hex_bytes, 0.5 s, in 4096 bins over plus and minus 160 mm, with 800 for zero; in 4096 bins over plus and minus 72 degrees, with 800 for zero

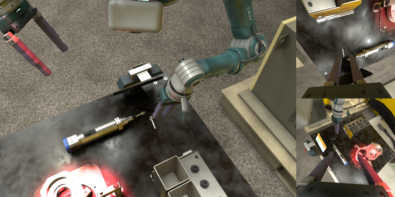R -224 481 461, 50 84 -22, -22 -12 -97, 80. L 38 737 464, -28 96 8, -92 -24 -30, 24. Camera 1553, 0 81 58, 100 0 0

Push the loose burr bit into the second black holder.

8008008008008008000005E67CBB789648EE7CEB22
